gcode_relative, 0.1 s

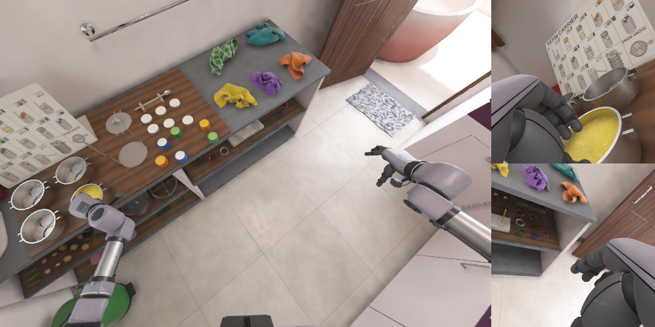R 431 -477 220, 0 0 -100, 100 0 0, 96, tips 15 -12 123, 26 105 124, 5 106 125, -16 106 122, -40 102 103. L 368 612 93, 18 42 -89, -35 -82 -45, 32, tips 15 -23 124, 23 -70 125, 5 -70 126, -13 -71 122, -33 -71 109. Base. Camera 216 -2 856, 36 -1 -93, -3 -100 0

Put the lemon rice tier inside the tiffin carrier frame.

T2 G91 G1 X2.5 Y-4.9 Z-3.7 A0.0 B0.0 C0.0 S31.6
